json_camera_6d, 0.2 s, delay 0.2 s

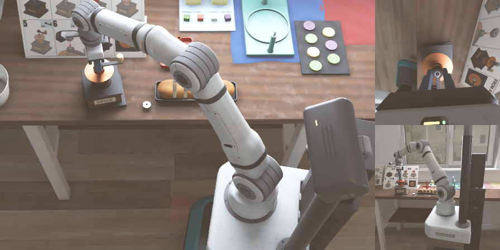R -279 -191 1665, -2 49 87, -21 -85 48, 26. Base. Camera 1533, 2 -49 -87
{"arm": {"position": [-0.279, -0.191, 1.665], "rotation": [-0.977, 0.175, -0.123, -0.212, -0.853, 0.477], "gripper": 0.026}, "base": [0.000, 0.000, 0.000]}

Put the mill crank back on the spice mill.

{"arm": {"position": [-0.279, -0.191, 1.665], "rotation": [-0.977, 0.176, -0.121, -0.213, -0.849, 0.484], "gripper": 0.045}, "base": [0.000, 0.000, 0.000]}
